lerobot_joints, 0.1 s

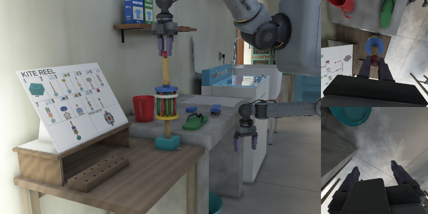R joints 9 -7 -40 76 -2 -87 42, 389 52 598, 0 0 -100, 0 -100 0, 94. L joints 20 135 -16 118 -75 41 -115, 290 518 1110, 1 0 -100, -69 -72 -1, 25. Torso joints 337. Base. Camera -897 925 1147, 93 -30 -21, -31 -95 -3
{"right_j1.pos": 9.0, "right_j2.pos": -7.4, "right_j3.pos": -39.8, "right_j4.pos": 75.8, "right_j5.pos": -1.8, "right_j6.pos": -87.4, "right_j7.pos": 42.1, "right_grip.pos": 100, "left_j1.pos": 20.2, "left_j2.pos": 135.1, "left_j3.pos": -16.3, "left_j4.pos": 118.2, "left_j5.pos": -74.9, "left_j6.pos": 40.6, "left_j7.pos": -114.8, "left_grip.pos": 26, "t1.pos": 337.1, "forward.pos": 0.0, "left.pos": 0.0, "turn_left.pos": 0.0}

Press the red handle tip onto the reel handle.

{"right_j1.pos": 8.8, "right_j2.pos": -7.2, "right_j3.pos": -39.7, "right_j4.pos": 76.1, "right_j5.pos": -1.8, "right_j6.pos": -87.6, "right_j7.pos": 42.1, "right_grip.pos": 100, "left_j1.pos": 20.2, "left_j2.pos": 134.4, "left_j3.pos": -16.8, "left_j4.pos": 118.9, "left_j5.pos": -74.5, "left_j6.pos": 39.7, "left_j7.pos": -114.0, "left_grip.pos": 0, "t1.pos": 336.7, "forward.pos": -0.2, "left.pos": 0.0, "turn_left.pos": 0.0}
